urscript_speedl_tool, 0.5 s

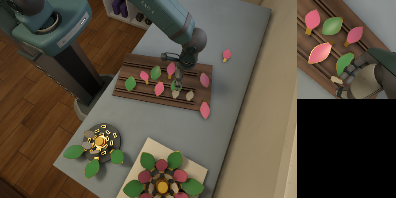R 101 588 307, -12 80 -59, 17 60 78, 18, tips 15 30 124, 21 63 125, 4 64 125. Base. Camera 710, -4 92 39, 100 4 0

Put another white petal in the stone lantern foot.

speedl(in_tool([-0.001, 0.039, 0.056, 0.00, 0.00, 0.00]), a=5)
rq_move(207)
set_thumb([0.000, 0.000, 0.000])
set_index([0.000, 0.000, 0.000])
set_middle([0.000, 0.000, 0.000])
set_base([0.000, 0.000, 0.000])
